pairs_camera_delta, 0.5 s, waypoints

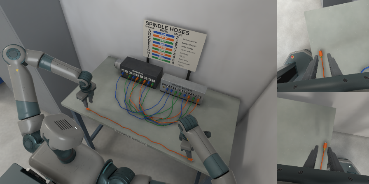R 281 327 962, 24 71 66, -43 69 -59, 34. L -332 77 1185, -14 58 80, 50 -66 56, 34. Base. Camera 1006, 0 -66 -75

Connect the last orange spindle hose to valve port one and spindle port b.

R: position x=+2 y=+17 z=+0 rotation rx=-0.5 ry=+1.7 rz=+2.2 | L: position x=-8 y=+13 z=+5 rotation rx=-0.5 ry=-2.0 rz=-2.0 grip=+1 | base forward=+0 left=+0 turn_left=+0.0
